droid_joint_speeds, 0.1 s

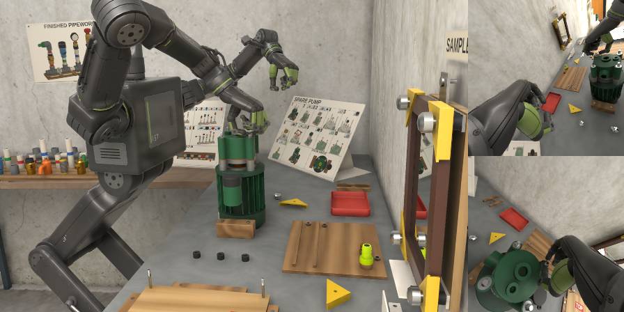R joints 139 26 -112 128 88 -63 92, 371 -29 259, 0 0 -100, 98 19 0, 7, tips 18 31 106, 18 63 108, 6 43 73, -10 40 66, -21 39 59. L joints 115 86 -80 114 118 -75 4, 371 296 338, 0 -26 -97, -82 55 -15, 8, tips 18 -30 106, 18 -64 108, 6 -44 74, -10 -40 66, -22 -39 60. Torso joints 325. Base. Camera 723 -1034 487, -36 90 -25, 93 36 -5

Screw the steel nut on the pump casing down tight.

[-0.41, 0.58, 0.13, -0.13, 0.36, 0.72, -2.24, 0.93, 0.000, 0.000, 0.000, 0.000, 0.000, 0.000, 0.000, 0.000, 0.000, 0.000, 0.000, 0.000, 0.000, 0.000, 0.000, 0.00, 0.00, 0.00, 0.00, 0.00, 0.00, -0.01, 0.91, 0.000, 0.000, 0.000, 0.000, 0.000, 0.000, 0.000, 0.000, 0.000, 0.000, 0.000, 0.000, 0.000, 0.000, 0.000, 0.000, 0.000, 0.000, 0.00]
